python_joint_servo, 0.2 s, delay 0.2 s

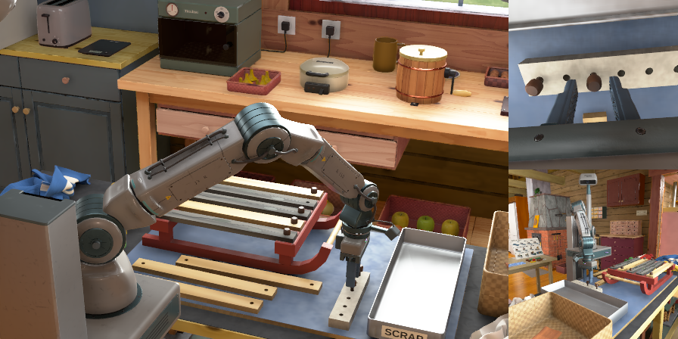R joints 61 56 22 82 -24 47 -122, 468 -440 73, 0 1 -100, -100 -2 0, 36. Torso joints 596. Base. Camera -1158 -787 1117, 85 32 -42, 35 -94 1
arm.servo_j([1.059, 0.975, 0.379, 1.430, -0.427, 0.823, -2.125])
arm.gripper.move(0.036)
torso.move(0.596)
base.move(0.000, 0.000, 0.000)

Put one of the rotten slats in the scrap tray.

arm.servo_j([1.046, 0.847, 0.431, 1.442, -0.371, 0.946, -2.111])
